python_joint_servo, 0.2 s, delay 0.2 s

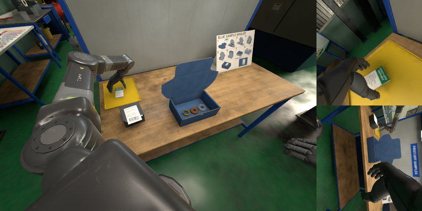R joints 31 59 -20 109 92 -67 -79, 468 -267 1009, 57 5 -82, -9 100 0, 57, tips 15 11 125, 21 83 126, 4 83 125, -12 83 122, -28 86 109. L joints 89 64 -118 52 81 -92 135, 357 679 897, 0 0 -100, 82 -57 0, 84, tips 15 3 125, 21 -96 126, 4 -96 125, -13 -96 122, -28 -97 106. Torso joints 342. Base. Head 39 49. Camera 57 50 1431, 50 41 -76, 63 -78 -1
right.servo_j([0.538, 1.029, -0.357, 1.899, 1.599, -1.168, -1.387])
right.gripper.move(0.057)
right.move_thumb(0.015, 0.011, 0.125)
right.move_index(0.021, 0.083, 0.126)
right.move_middle(0.004, 0.083, 0.125)
right.move_ring(-0.012, 0.083, 0.122)
right.move_little(-0.028, 0.086, 0.109)
left.servo_j([1.546, 1.123, -2.054, 0.909, 1.407, -1.602, 2.349])
left.gripper.move(0.084)
left.move_thumb(0.015, 0.003, 0.125)
left.move_index(0.021, -0.096, 0.126)
left.move_middle(0.004, -0.096, 0.125)
left.move_ring(-0.013, -0.096, 0.122)
left.move_little(-0.028, -0.097, 0.106)
torso.move(0.342)
base.move(0.000, 0.000, 0.000)
head.move(0.681, 0.850)

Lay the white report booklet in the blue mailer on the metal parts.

left.servo_j([1.454, 1.086, -2.040, 0.846, 1.428, -1.527, 2.334])
left.gripper.move(0.051)
left.move_thumb(0.015, -0.014, 0.125)
left.move_index(0.021, -0.078, 0.126)
left.move_middle(0.004, -0.080, 0.125)
left.move_ring(-0.013, -0.081, 0.122)
left.move_little(-0.027, -0.080, 0.109)
head.move(0.678, 0.851)
